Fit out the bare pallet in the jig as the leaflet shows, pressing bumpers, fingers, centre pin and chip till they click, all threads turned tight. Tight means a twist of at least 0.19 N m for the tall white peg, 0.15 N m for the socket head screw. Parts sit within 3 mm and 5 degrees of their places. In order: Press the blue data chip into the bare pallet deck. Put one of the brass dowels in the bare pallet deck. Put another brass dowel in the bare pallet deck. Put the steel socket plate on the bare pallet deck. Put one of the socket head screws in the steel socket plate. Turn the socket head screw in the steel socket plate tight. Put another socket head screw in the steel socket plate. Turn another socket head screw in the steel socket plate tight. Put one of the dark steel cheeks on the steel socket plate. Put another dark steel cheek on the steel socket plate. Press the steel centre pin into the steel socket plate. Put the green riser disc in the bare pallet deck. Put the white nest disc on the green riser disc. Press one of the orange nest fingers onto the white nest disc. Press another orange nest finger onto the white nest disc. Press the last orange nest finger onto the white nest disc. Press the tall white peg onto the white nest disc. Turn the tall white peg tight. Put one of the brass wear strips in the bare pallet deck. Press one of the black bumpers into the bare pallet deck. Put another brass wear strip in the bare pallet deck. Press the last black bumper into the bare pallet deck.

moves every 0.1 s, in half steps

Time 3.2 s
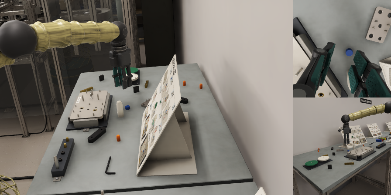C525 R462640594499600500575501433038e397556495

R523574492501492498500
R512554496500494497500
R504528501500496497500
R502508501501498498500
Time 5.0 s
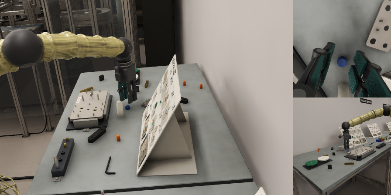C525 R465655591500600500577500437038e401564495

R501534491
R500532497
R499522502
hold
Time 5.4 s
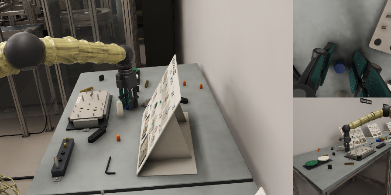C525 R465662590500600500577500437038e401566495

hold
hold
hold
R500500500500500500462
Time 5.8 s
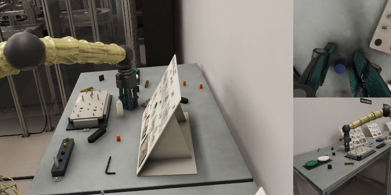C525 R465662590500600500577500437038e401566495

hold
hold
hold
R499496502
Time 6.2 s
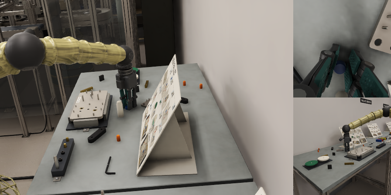C525 R465662590500600500577500437021e401566495

R499484502
R497470500
R490458500e491490489
R481448499e487486484
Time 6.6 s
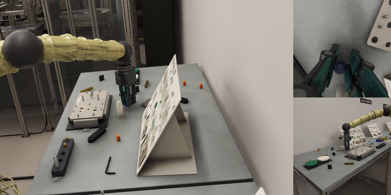C525 R465656590500600500577500437021e400564494

R466434496e480476476
R452422496e475472470
R436424494
R423436492
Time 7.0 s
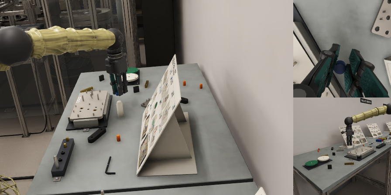C525 R455641589501600501577500437021e395558487

R409458490e468484455
R402478490e471494455
R405498489e477502460
R414512491e483506466
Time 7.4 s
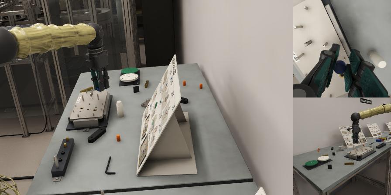C525 R435636586501600500577499437021e388556477

R433528492e490510476
R452536496e498512486
R474526499
R490512500
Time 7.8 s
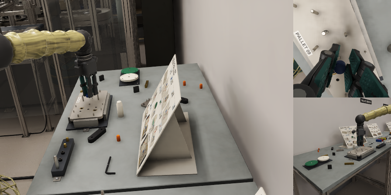C525 R425642585500600500577500437021e387558473

hold
hold
hold
hold
R500512500
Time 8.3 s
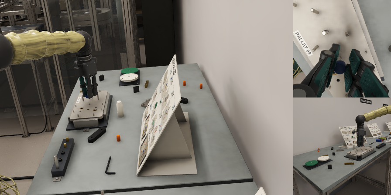C525 R424642585500600500577500437021e387558473

R500524500498498499500
R500530500
R499526502500500500500
R497518500
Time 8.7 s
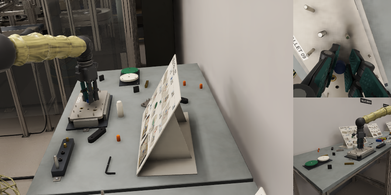C525 R425648585500600500578500437021e388559474

R497512500
R499512502
R500516500
R500520500e506512499
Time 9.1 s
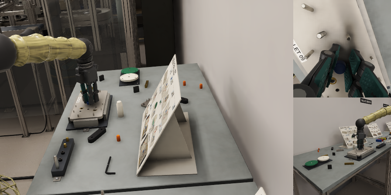C525 R424650585500600500578500437021e388560475

R500524500
R500522500
hold
hold
R500506500
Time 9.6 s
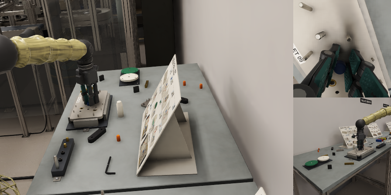C525 R424651585500600499578500437021e389561475

R500498500
R500496500
hold
hold
R500496500500500500510
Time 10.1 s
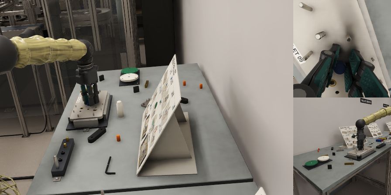C525 R424651585500600500578500437021e389561474

R500496500500500500508
hold
hold
R499490502
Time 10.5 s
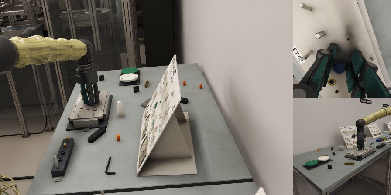C525 R425651585500600500578500437029e389561474

R499474502
R497458500
R497446500e489488492
R497448480e482500473
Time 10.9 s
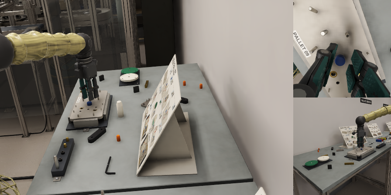C525 R424643585500600500578500437029e387558473

R493462444e470520442
R488472416e458542417
R485482404e454560409
R484490401e451574407
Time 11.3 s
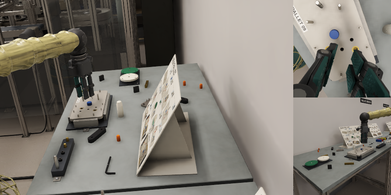C525 R422636569500600501578500437029e378567457

R484496398e450588411
R483502395e449604416
R484508398e451622424
R484516401
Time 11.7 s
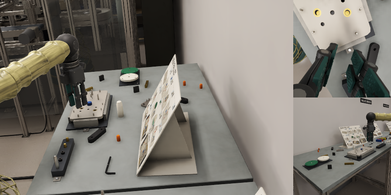C525 R419636547500600501578500437029e367590438

R485524406
R486532412
R487540420e450614470
R489544429e445576471
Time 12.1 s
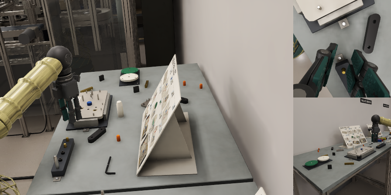C525 R416642528500600502578501437029e357620429

R488544438e447554475
R488538450e455542481
R494518477
hold
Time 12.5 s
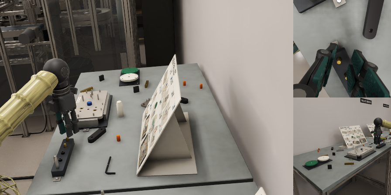C525 R415649519500600501578500437029e348629425

hold
hold
hold
hold
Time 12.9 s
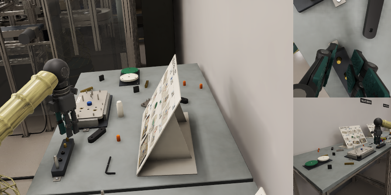C525 R415649518500600500578500437029e348629425

R500500503
hold
hold
R500502500
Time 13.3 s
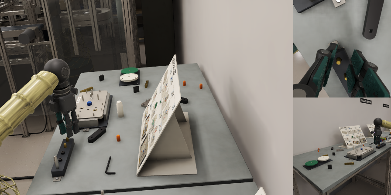C525 R415649519500600500578500437029e349628425

R499514502
R495526504498502499500
R494528501
R497522500
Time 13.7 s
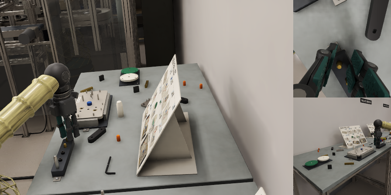C525 R414654519500600499577499437029e347630424

R499512502
hold
hold
hold
hold
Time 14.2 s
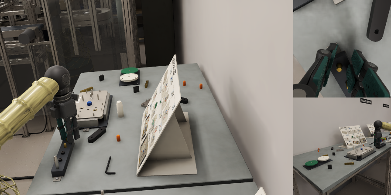C525 R414656519501600499577499437029e347630424

R500500500500500500471
hold
R499498502
hold
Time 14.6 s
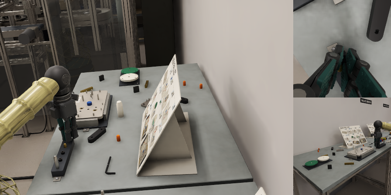C525 R414656519500600500577499437009e347630424

R500496500
R500482500
R500466500
R499450502
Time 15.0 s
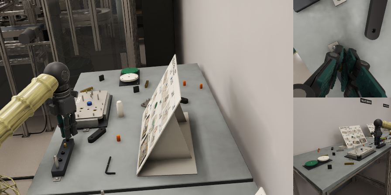C525 R414651519500600500577500437009e348629425

R501442506
R508444527
R519448553
R526454574
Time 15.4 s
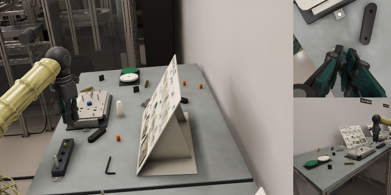C525 R417639526500600499577499437009e355619428

R527462583
R528472588
R532482591
R533492592
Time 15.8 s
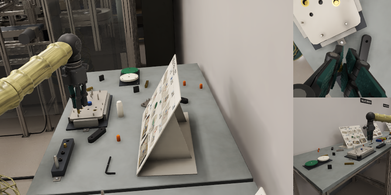C525 R424634545500600499577499437009e369596438

R532498591
R531506592
R530512589e551444570
R528520578
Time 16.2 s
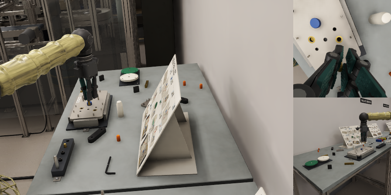C525 R431636565500600498577499436009e380579453

R522524562
R512530535
R504536512
R500528500
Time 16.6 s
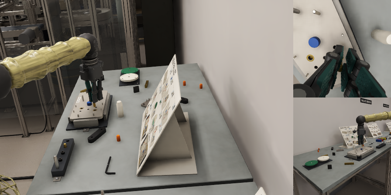C525 R433643571500600499577499437009e386576461

hold
R499500502
R498498499
hold
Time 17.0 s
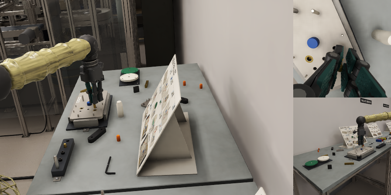C525 R433643571501600499577499437009e386577461

hold
R499500502
hold
hold
R497498500
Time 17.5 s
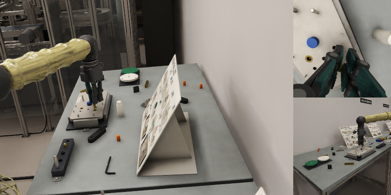C525 R433644571500600499577499436009e386577460

hold
hold
hold
R498504503502498501500
R498510503
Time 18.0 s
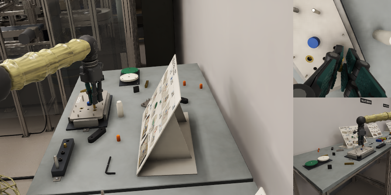C525 R433644571500600500578500437009e386577460

R499512502
R499512502
R499518502
R499522502
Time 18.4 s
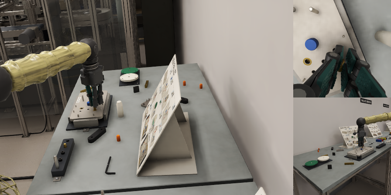C525 R433648571500600500578500437009e386577461

R499514502
hold
hold
R498502499500500500510
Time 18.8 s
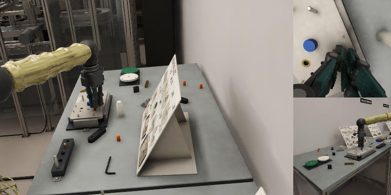C525 R433649571500600500578500437009e386578461

R498502499500500500508
R499500502
hold
R499490502
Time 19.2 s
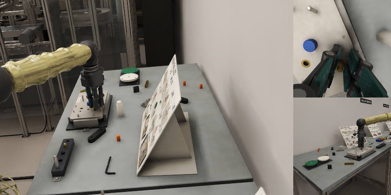C525 R432649571500600500578500437017e386578461

R500478500
R500468500e498500496
R499464502
R499472502
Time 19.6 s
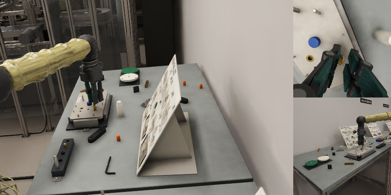C525 R433642571500600500578500437017e386577460

R499486502
hold
hold
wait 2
R499494502
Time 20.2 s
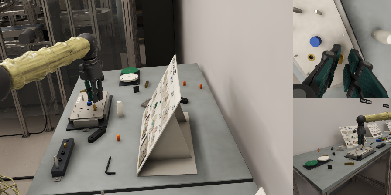C525 R433642571500600500578500437017e386577460

R499482502e498484499
R500466500e498470499
R499454502e498460499
R497456500e498462499
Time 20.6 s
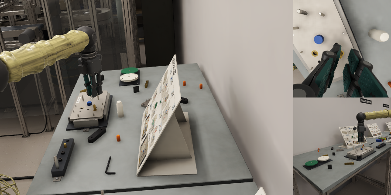C525 R433634571500600500578500437017e385571460

R499462502500500500500e498464499
R500468500e501468498
R500462500e501462498
R499458502e500456500
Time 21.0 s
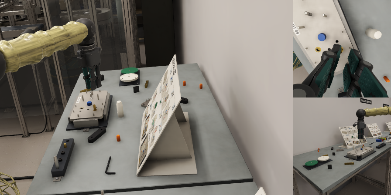C525 R433626571500600500578500437017e385563460

R499460502e500460500
R499476502e501468498
hold
hold
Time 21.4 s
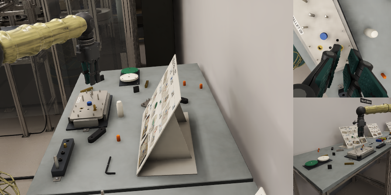C525 R433622571500600500578500437017e386556460

hold
hold
hold
R491504474500500500509
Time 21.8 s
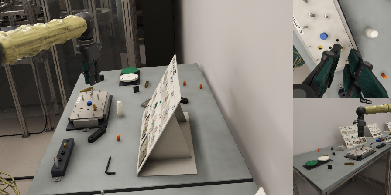C525 R433622571500600500578500437017e385557460

R482510446
R474516418
R471520406
R468524402
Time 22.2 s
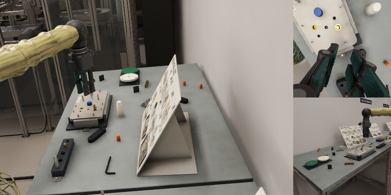C525 R428625555500600501578500437026e376568446

R468526399
R469530398
R469534395
R469540398497502500500
